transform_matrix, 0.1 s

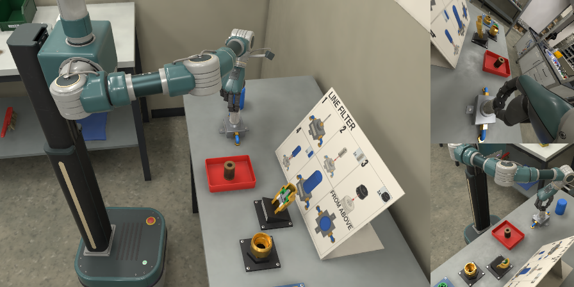R 504 89 118, 0 -1 -100, -29 -96 1, 21, tips 14 28 124, 25 64 126, 7 64 125, -10 42 56, -22 42 51. Base. Camera 425 -957 968, 1 71 -70, 100 0 1
matrix: 0.958 -0.287 -0.001 0.504 -0.287 -0.958 -0.007 0.089 0.001 0.006 -1.000 0.118; gripper: 0.021; thumb: 0.014 0.028 0.124; index: 0.025 0.064 0.126; middle: 0.007 0.064 0.125; ring: -0.010 0.042 0.056; little: -0.022 0.042 0.051
base: 0.000 0.000 0.000

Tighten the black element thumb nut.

matrix: 0.674 -0.739 -0.004 0.504 -0.739 -0.674 0.004 0.091 -0.005 0.000 -1.000 0.119; gripper: 0.006; thumb: 0.019 0.055 0.114; index: 0.021 0.049 0.120; middle: 0.006 0.050 0.119
